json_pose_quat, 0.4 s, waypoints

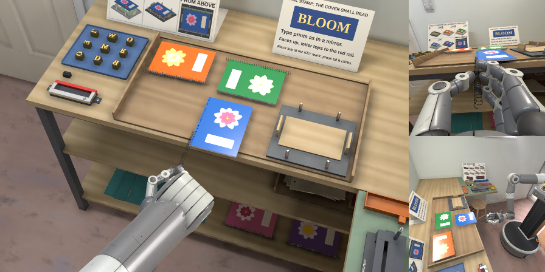R 690 -2 21, 100 -1 0, -1 -99 -12, 8, tips 0 -16 175, 30 6 176, 0 15 178, -30 3 176. Base. Camera -32 -344 1303, 56 19 -81, 32 -95 -1
{"arm": {"position": [0.690, -0.002, 0.021], "rotation": [0.040, -0.705, 0.047, -0.706], "gripper": 0.008, "thumb": [0.000, -0.016, 0.175], "index": [0.030, 0.006, 0.176], "middle": [0.000, 0.015, 0.178], "ring": [-0.030, 0.003, 0.176]}, "base": [0.000, 0.000, 0.000]}

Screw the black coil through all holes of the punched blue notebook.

{"arm": {"position": [0.690, -0.002, 0.020], "rotation": [0.333, -0.624, 0.333, -0.623], "gripper": 0.000, "thumb": [0.000, -0.009, 0.172], "index": [0.030, 0.007, 0.176], "middle": [0.000, 0.008, 0.176]}}
